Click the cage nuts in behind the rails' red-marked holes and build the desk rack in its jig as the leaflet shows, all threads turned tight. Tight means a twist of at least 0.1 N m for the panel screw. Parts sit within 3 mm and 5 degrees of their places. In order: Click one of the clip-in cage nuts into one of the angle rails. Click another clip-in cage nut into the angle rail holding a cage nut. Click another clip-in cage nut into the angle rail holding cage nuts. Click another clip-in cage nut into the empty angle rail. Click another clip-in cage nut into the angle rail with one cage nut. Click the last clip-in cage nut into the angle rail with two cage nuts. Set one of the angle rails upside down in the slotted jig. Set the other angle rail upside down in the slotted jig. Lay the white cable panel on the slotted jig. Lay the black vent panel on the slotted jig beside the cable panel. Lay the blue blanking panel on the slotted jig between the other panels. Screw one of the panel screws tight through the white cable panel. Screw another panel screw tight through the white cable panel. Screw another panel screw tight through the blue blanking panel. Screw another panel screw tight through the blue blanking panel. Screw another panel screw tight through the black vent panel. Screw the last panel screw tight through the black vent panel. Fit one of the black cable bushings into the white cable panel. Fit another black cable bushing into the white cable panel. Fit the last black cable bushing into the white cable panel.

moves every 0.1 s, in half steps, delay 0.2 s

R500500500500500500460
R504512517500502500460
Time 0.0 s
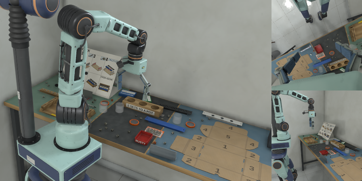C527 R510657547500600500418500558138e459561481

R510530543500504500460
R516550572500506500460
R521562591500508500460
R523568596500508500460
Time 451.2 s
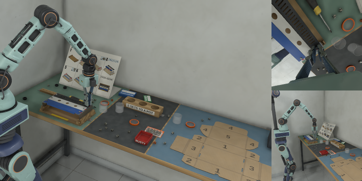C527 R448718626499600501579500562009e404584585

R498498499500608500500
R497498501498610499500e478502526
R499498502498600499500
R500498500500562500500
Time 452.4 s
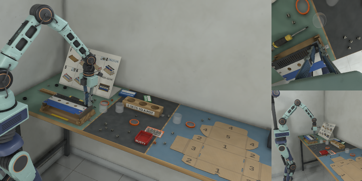C527 R448718627500600500584500445017e396585594

R500502500500396500500
R500500500502394501500
R500498500502394501500
R501500498500392500500e526500468
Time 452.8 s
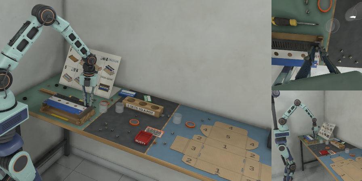C527 R448718626500600500600500503017e400584590

R500500500500394500500
R500500500501392503500
R500500500501394503500
R500500500500394500500
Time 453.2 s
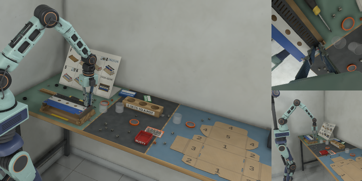C527 R448718626500600500567500574017e405584584

R500500500500394500500
R500502500502394501500e528510468
R501502498502394501500
R501500498500394500500
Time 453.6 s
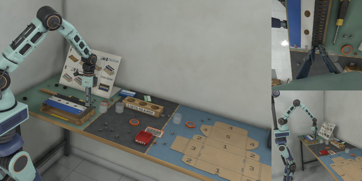C527 R448718626499600500494500600017e410585578

R499500502500392500500
R499500502499394502500e528514470
R501500498499394502500
R501500498502394501500
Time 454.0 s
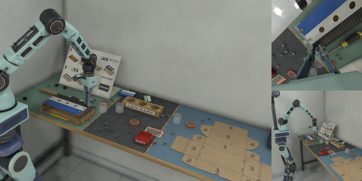C527 R448718626500600500424500565017e415587572

R499500502502394501500
R500500500500394500500e525520471
R500502500500394500500
R500500500502392501500
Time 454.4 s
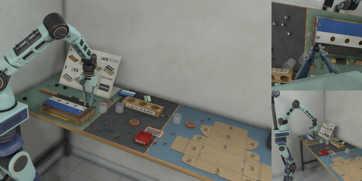C527 R448718626500600500400499492017e421590566

R500500500502392501500
R500500500500392500500e525526471
R500502500500394500500
R500500500500394500500
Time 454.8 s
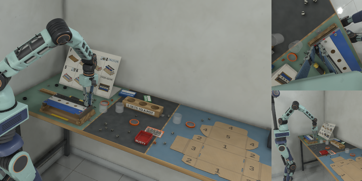C527 R448718626500600500436500423017e426595560

R500500500500394500500
R500500500500394500500e523530475
R500502500502394501500
R500502500502392501500
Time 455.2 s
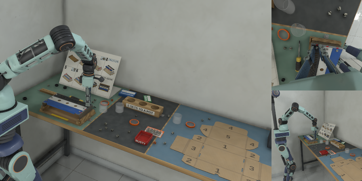C527 R448718626500600500511500401017e430600554

R500500500500392500500
R500500500500398500500e517532481
R500500500500422500500
R500500500500450500500
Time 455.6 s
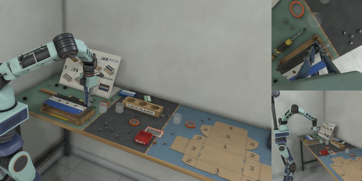C527 R448718626500600500579500438017e435607549

R500500500500476500500
hold
R500500500500500500500
hold
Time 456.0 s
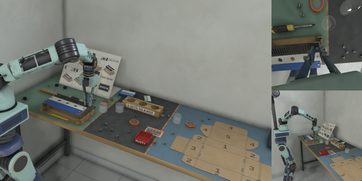C527 R448718626500600500597500475017e436610547

R500500500500502500483
R500500500500516500500
R500500500500534500500
R500500500500566500500
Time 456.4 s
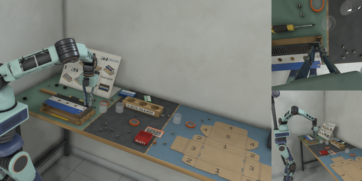C527 R448718626500600500597500475015e436610547

R500500500500594500500e488478514
R500500500500606500500
R500500500498610499500
R500500500498610499500e481472525
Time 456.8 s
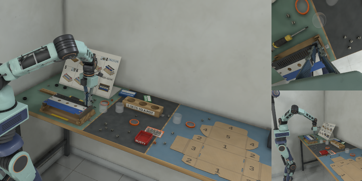C527 R448718626500600500569500427009e434605550

R500500500498610499500
R500500500500610500500
R500500500498608499500
R500500500498608499500e480476528
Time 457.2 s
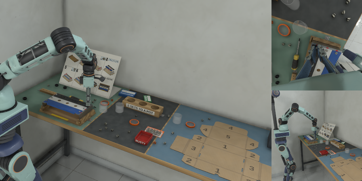C527 R448718626500600500504500400009e430601554

R500500500498608499500
R500500500500608500500
R500500500498610499500
R500500500498608499500e478482528
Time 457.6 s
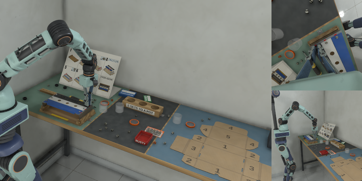C527 R448718626500600500430500428009e426595560

R500500500498610499500
R500500500500610500500
R498500499498610499500
R498500499498610499500
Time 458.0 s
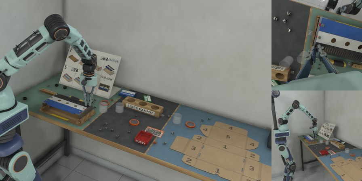C527 R448718626500600500400500501009e420591566

R500500500498608499500e478490526
R500500500500608500500
R500500500500610500500
R498500499500610500500
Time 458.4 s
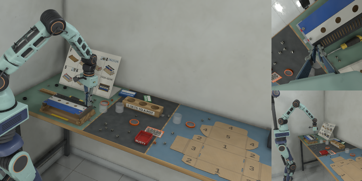C527 R448718626500600500433500574009e415587573

R498498499498610499500
R498498499498608499500
R500498500498610499500e478496526
R500498500500608500500
